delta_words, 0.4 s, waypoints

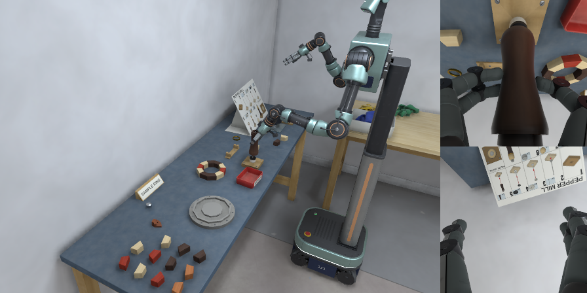R 483 573 2143, -65 70 30, -55 -17 -82, 126, tips 0 -75 146, 12 74 147, -12 74 147. L 208 876 1572, -42 88 21, -47 -1 -88, 36, tips 0 33 131, 12 -20 130, -12 -20 130. Base. Camera 1028, 1 50 86, 100 -2 0

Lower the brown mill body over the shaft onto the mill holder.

R right 0t500500500 L right 1 down 15 tipaway 0 close 15t500492498i500507497m500506497 B500500500
